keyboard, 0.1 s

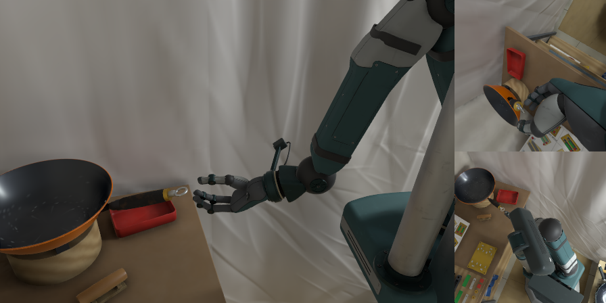R -51 451 584, -97 -23 -1, -23 96 15, 32, tips 15 23 124, 24 71 125, 7 70 125. Base. Camera 1468, 0 52 85, 100 -1 0

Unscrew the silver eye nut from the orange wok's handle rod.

> a3 f1 w1
